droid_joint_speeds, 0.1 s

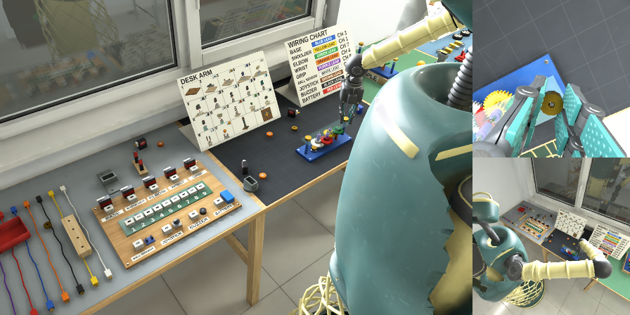R joints 114 42 36 108 -82 -50 -99, 696 -279 103, 0 -1 -100, -46 -89 0, 21. Torso joints 704. Base. Camera -362 565 1017, 71 -25 -66, -33 -94 0

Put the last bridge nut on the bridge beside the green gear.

[0.07, 0.11, 0.12, 0.00, 0.06, -0.19, -0.10, 0.90, 0.011, 0.000, 0.000, 0.00]
